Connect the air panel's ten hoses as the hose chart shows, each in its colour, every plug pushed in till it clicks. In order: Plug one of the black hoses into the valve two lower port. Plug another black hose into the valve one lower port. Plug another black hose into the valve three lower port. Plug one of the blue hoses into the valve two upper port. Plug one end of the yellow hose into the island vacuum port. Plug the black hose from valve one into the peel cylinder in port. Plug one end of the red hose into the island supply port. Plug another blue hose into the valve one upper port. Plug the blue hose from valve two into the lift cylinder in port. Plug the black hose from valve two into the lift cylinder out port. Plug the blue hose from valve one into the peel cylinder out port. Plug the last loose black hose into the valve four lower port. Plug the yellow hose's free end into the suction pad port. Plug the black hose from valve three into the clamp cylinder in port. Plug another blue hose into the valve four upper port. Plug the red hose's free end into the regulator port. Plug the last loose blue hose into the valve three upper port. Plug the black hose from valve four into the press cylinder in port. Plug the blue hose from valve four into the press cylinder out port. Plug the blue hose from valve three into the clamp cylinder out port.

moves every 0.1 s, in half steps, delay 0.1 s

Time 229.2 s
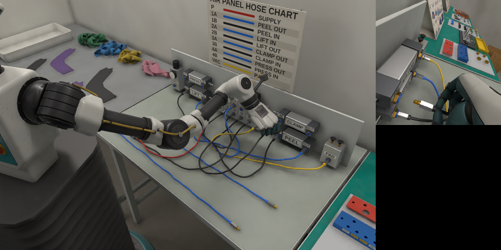C538 R567682464521597516561500421000t517536606i519552608m507545562r490543555l478542551e476647426

Rt504524484i505479483
Rt503520488i504482487m500501499r500501499l500500499
Rt502515491i503485490
R497496497t502513493i503488492
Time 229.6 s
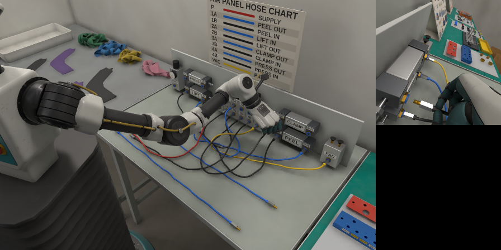C538 R568683466520596517562500422000t517536606i519552608m507545562r490543555l478542550e476645429

R497496497501500499500
Rm500500501l500500501
Rr500500501
hold
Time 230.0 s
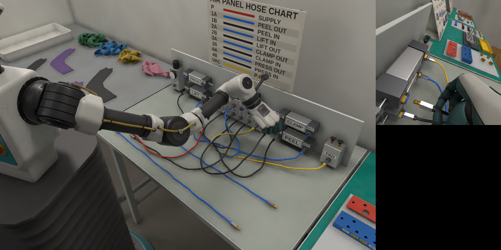C538 R568683466521596517562500422000t517536607i519552608m507546562r490544555l477542550e476646429

Rl501500500
R496496499
R500494503499500499500m500499500
R502492507
R503492508
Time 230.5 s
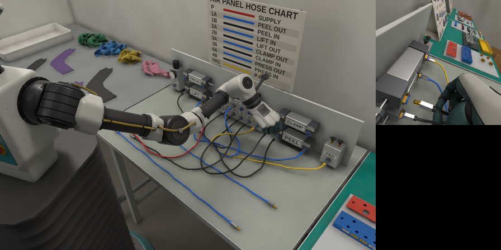C538 R569683466521596516562500422000t517536607i519552608m507545562r490544556l478542551e476645429

R503494506
R504496504
R501496504
hold
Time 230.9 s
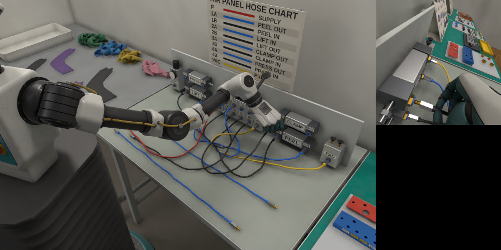C538 R570682468521596516562500422000t517536607i519552608m507545562r490544556l478542550e477643433

R497494500
Rt502514492i503487491
hold
Rt502516491i503486490
R501496501t503519488i504483487
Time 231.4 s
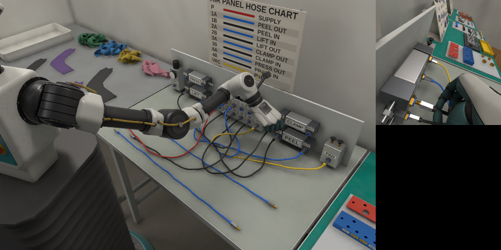C538 R570682468521596517562500422000t517536606i519552608m507545562r490544556l478542550e477642434

R507496507t503521487i504481485
R511496511t504523485i505479483
R514494517t504525483i505477481
R513492515
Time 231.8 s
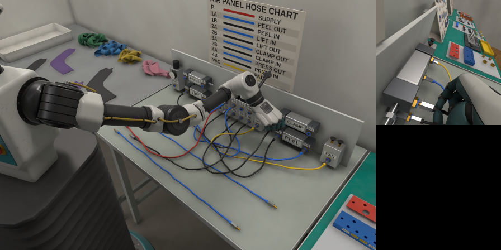C538 R572683469521596516562499421000t517536606i519552608m507545562r490544556l478542550e477639437

R507494513
hold
hold
hold
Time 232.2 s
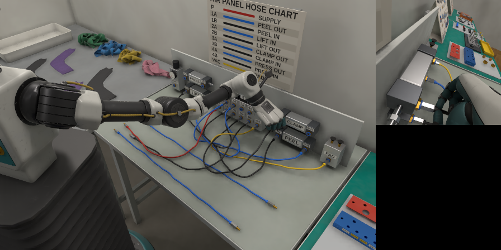C538 R573683470521596516562499421000t517536606i519552608m507545562r490544556l478542550e477635440

R500494503t504522485i505479483m500500501r500499501l500499501
R496494499t503512493i502491492m500499505r500500503l500500503
R494494497t502500499i500505498m500500508r500496506l501498504
R496492499t501494501i498510500m500499509r500498505l501498505
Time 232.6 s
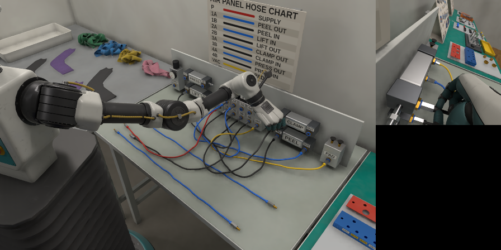C538 R573683470522596517562499422000t516537606i519552608m507544563r490543557l478542552e477638438

R494486497t501493502i498511500m499499507
R493478493t502493502m499500505r500500502
R484466485t501498500i500502500r500500502l500500502
R480456481r500500502
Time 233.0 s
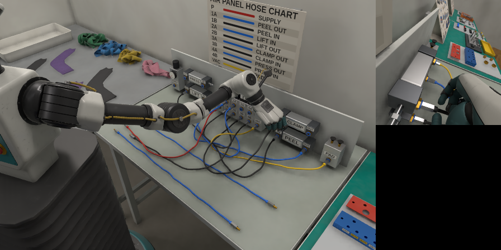C538 R573681470522596517562500422008t517531607i518564607m506543573r490541562l478540556e477639437

R483468483t500501499r500500502l500500502
R491484492r500500502
hold
Rr500500502l501500501
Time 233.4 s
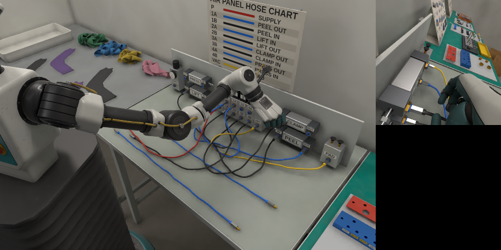C538 R570676467522596517562500422008t518531606i518563608m506544574r490541565l478539558e478642432

hold
B498503498
B493512491
B486524482
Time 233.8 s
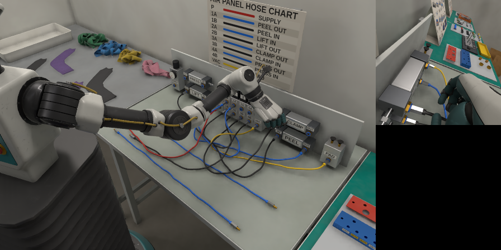C538 R570676467521596516562500421008t518531606i518563608m506544574r490541566l479539559e477642432

R486488492 B480535475
B477542471
R485486487 B476543470
R494498492500502500500 B478539472
